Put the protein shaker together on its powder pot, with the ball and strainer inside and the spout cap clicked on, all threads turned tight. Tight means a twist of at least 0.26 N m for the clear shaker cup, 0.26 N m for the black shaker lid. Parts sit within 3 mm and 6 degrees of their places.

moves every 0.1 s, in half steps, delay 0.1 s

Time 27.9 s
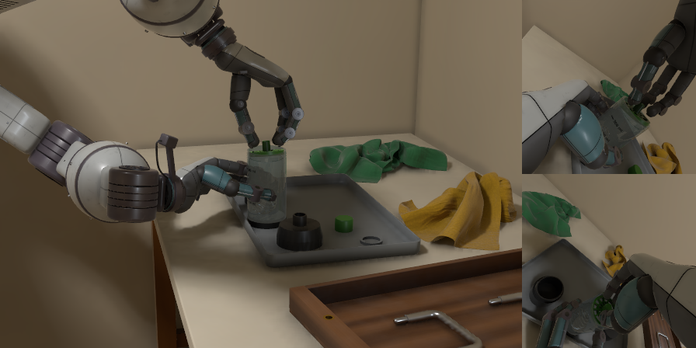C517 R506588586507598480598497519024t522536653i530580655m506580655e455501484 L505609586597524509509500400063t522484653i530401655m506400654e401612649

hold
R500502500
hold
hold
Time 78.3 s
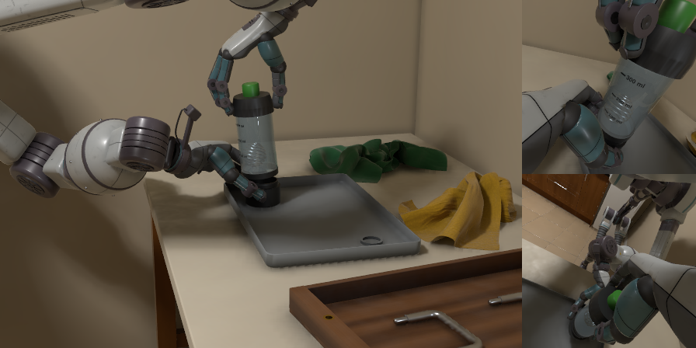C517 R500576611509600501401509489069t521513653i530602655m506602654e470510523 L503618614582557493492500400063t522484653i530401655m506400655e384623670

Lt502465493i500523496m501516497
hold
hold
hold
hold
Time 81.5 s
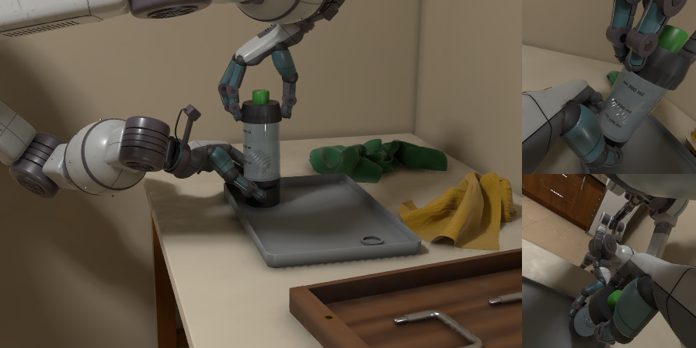C517 R505580612500600500400500490069t522513653i530602655m506602654e472514530 L503618614582557493492500400062t522484653i530402654m505401655e384623669

R500504500500546500500
R499504498500570500500
R499504498500580500500
R498504501502580499500
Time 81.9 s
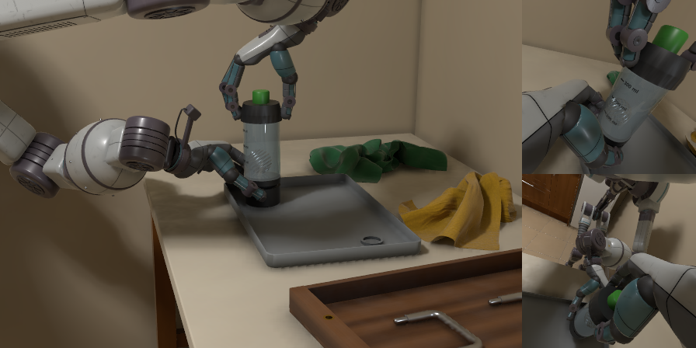C517 R504580612500600499403501524069t522513653i530602655m506602654e471514519 L503618614582557493492500400062t522484653i530402654m505401655e384623670

R499502503502580499500
R498502501502580499500
R500504500502580499500
R500502500504580499500
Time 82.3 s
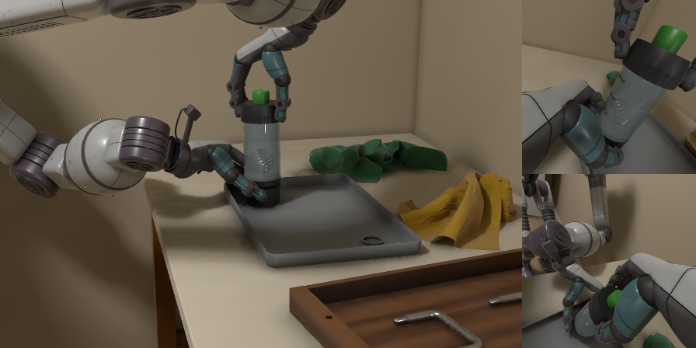C517 R504580612500600498431501573069t522513653i530602655m506602654e467511504 L503617614582557493492499400062t522484653i530402654m505401655e384623670

R500502500504580499500 Lt502464493
R500504500502580499500
R500504500502578499500
R501502502501578497500t502537493i499476496
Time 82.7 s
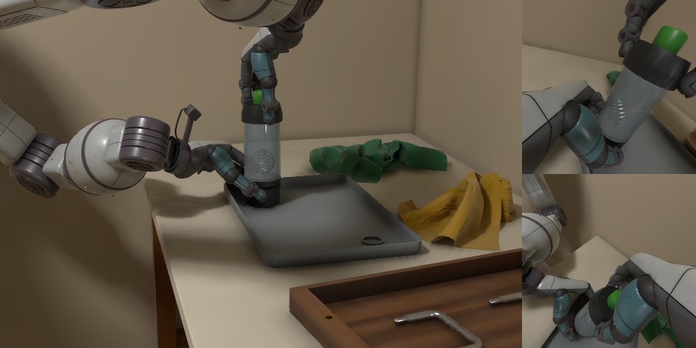C517 R504580612500600499475501597069t522513653i530602655m506602654e462506494 L503618614582557493492499400062t522484653i530402654m505401655e384623670

R500502500501580497500
R500502500501580497500
R500504500499576496500
R503504495494566489500
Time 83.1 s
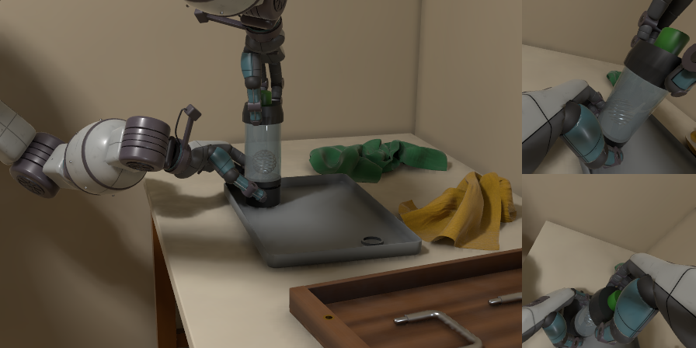C517 R504581613499600500530501595069t520512653i530602655m506602654e455490491 L503618614582557493492500400062t522484653i530402654m505401655e384623670

R503504491489558487500
R501504491491562490500
R501502497500582500500
R501502504511602507500
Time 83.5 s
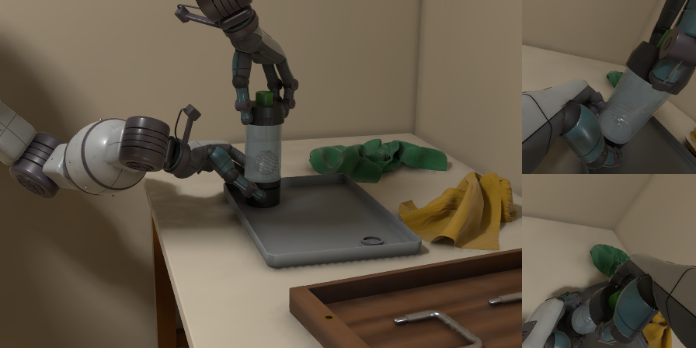C517 R505581612504600495569501573069t521513653i530602654m506603655e445463509 L503617614582557493492500400062t521485653i530402654m506402654e384623669

R504504505512602504500
R503504503504590499500
R501504504499582498500
R501504504497580499500
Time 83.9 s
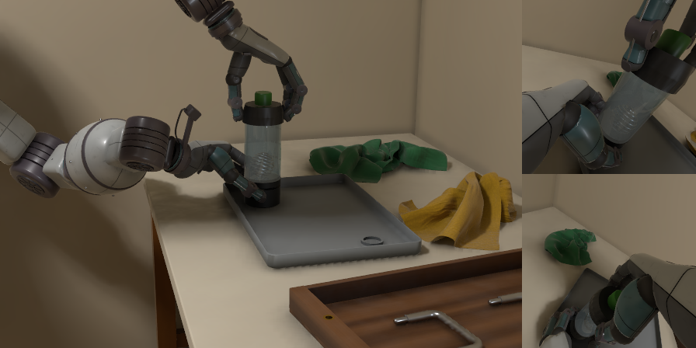C517 R505581613499600501600501507069t520513653i530602654m506603654e450468517 L503617614581558493492500400062t521485653i530402654m505402654e384623669

R503504501498578501500
R503504501498578501500t505536494
R501504502500580500500
R501506502500580500500
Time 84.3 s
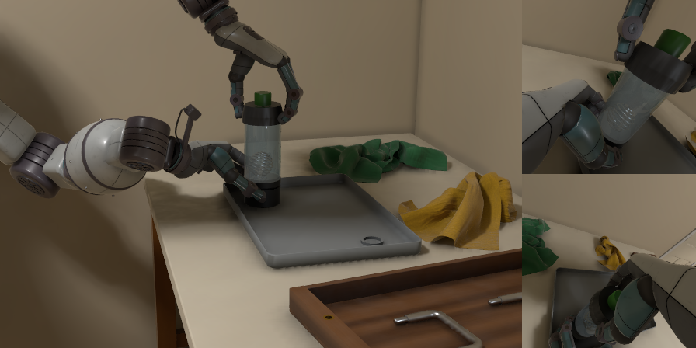C517 R505581613500600501591501459069t520513653i530602654m506603654e458478522 L503617614581558493492500400062t521485653i530402654m505402654e384623669

R500506500498562501500
R500506500498532501500
hold
R498504501
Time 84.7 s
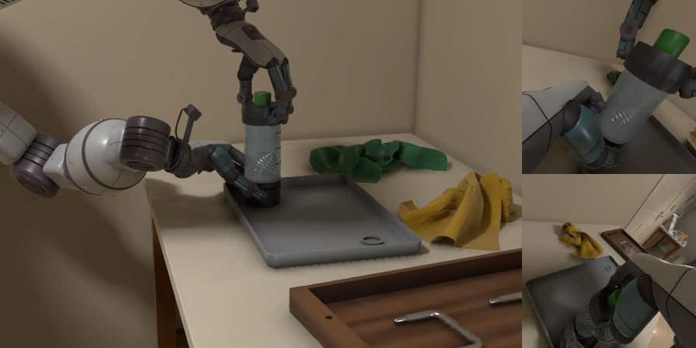C517 R506581613500600501566500425069t520513653i530602654m506602654e466493527 L503618614581558493492499400062t521485653i530402654m505402654e384623670

hold
R502500499
hold
R500500500
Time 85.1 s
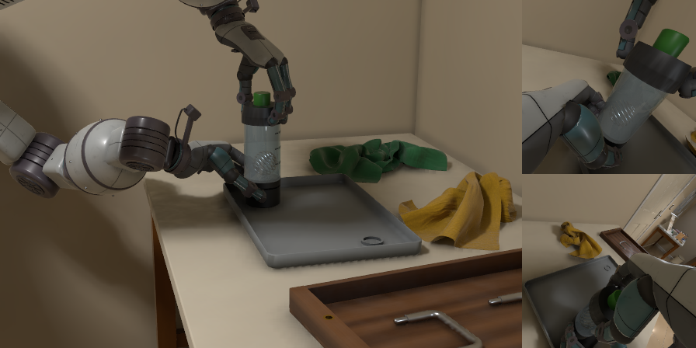C517 R505581613500600500566500425069t521513653i530602654m506602654e466493527 L503618614582557493492499400062t521485653i530402654m505402654e384623670

hold
R500498500
hold
hold
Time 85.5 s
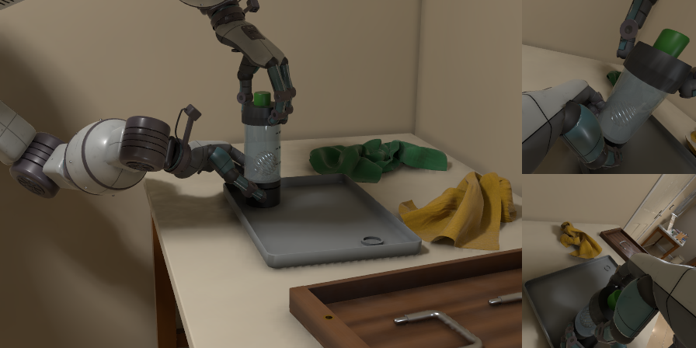C517 R505581613500600500566500425069t521513653i530602654m506602654e466493527 L503617614582557493492499400062t521485653i530402654m505402654e384623669

R500500500
hold
R500502500500500500500t502519498i499488499m500494499
R499504503t501500500i500499500m500499500e504510499
R499506503500498500500t500499500i500501500m500501500e505514496
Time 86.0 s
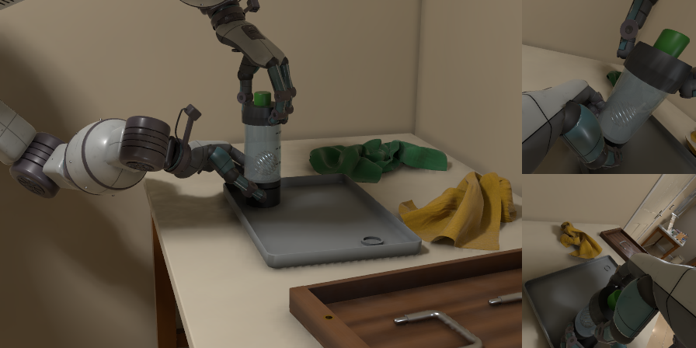C517 R506581613500600500566500425070t521512653i530602654m506602654e466493527 L503618614582558493492499400062t521485653i530402654m505402654e384623669

hold
R500504500500496500500t500501500i500501500m500501500
R498500501500492500500t501500500i500501500m500501500
R498498501501468502500t500496500i500505500m500505500 L500498500502500499500
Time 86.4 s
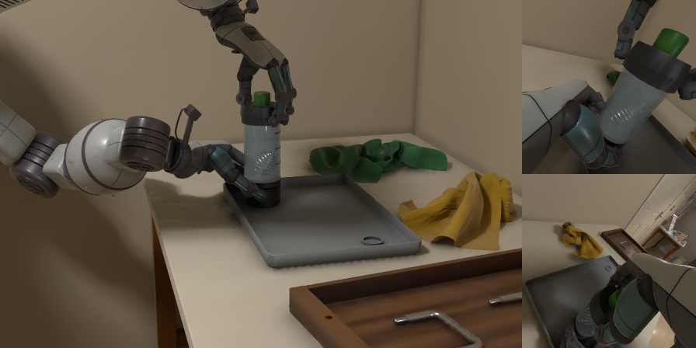C517 R506582613500600500567500426074t521510653i530604654m506604654e466495527 L503618614582557493492499400062t522485653i530402654m505402654e384623669

R498498501501428502500t500492500i500509500m500509500
R499498498502400499500t500493500i500507500m500508500e483506398
R497498497502388499500t500497500i500502500m500503500
R497500499503388501500t500501500m500499500
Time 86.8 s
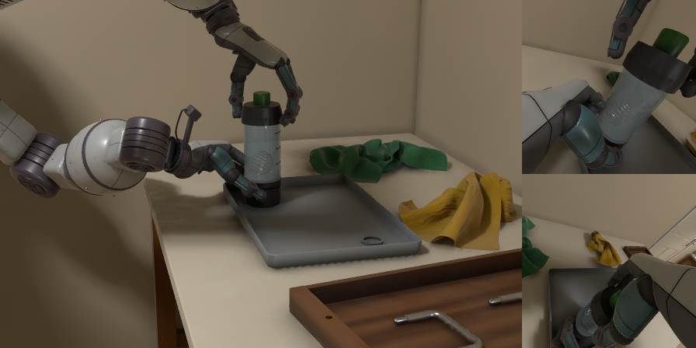C517 R505581613499600499596500471089t521503653i530612654m506613654e463495509 L503617614582557494492500400062t521485653i530402654m505402654e384623670

R498498501503390501500e473532385
R498498501502398499500e469514407
R497500499502412499500e467480439
R497498499504422501500e469464464
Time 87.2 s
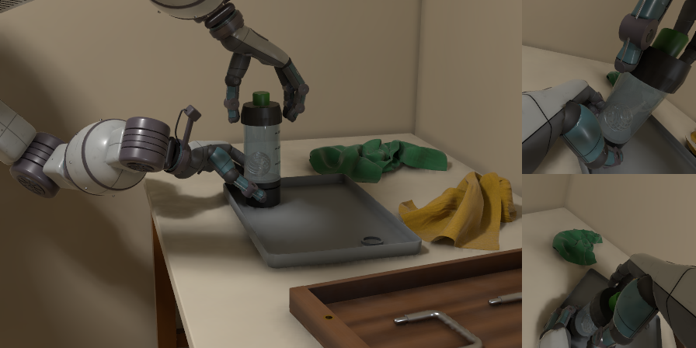C517 R505582613499600498593501537087t521504653i530612654m506612654e459498494 L503618614582557494492500400062t521485653i530402654m505402654e384623670

R499496498503428503500e479478473
R501498497503434501500
R502498499503440501500
R502500499503442501500
